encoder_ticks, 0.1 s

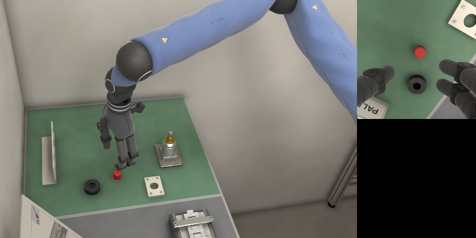R joints 127 29 -127 95 -68 26 9, 841 -204 111, 7 0 -100, -80 60 -6, 59, tips 0 -42 176, 15 41 178, -15 40 178. Torso joints 522. Base. Camera 522 580 1007, 14 -73 -66, -96 -26 9
3493,2374,606,3128,1270,2347,2147,59,0,-42,176,15,41,178,-15,40,178,522,0,0,2048

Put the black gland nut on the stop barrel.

3472,2301,577,3045,1289,2409,1926,60,0,-41,176,15,41,178,-15,40,178,522,0,0,2048
